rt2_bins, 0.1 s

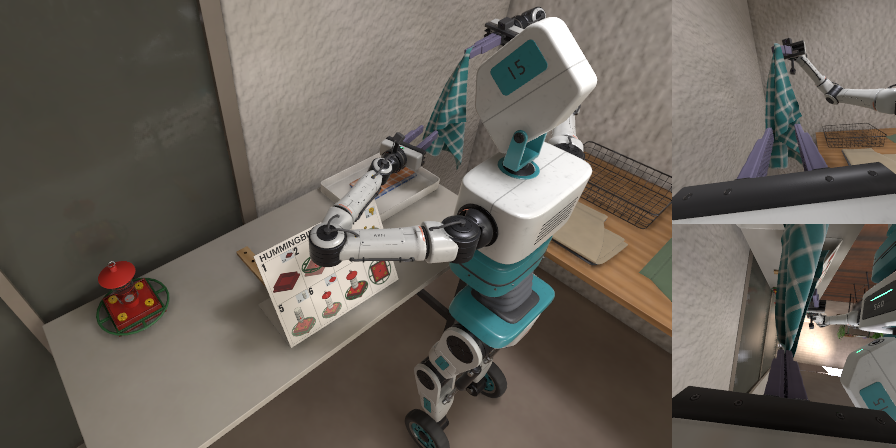R 424 -225 592, 15 97 -21, -99 15 0, 2. L 397 -42 400, 19 -98 0, -98 -19 0, 40. Base. Camera -314 923 1120, 56 -46 -69, -64 -77 0

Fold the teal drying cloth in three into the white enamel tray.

0 128 128 128 128 128 128 255 128 128 128 128 128 128 176 128 128 128
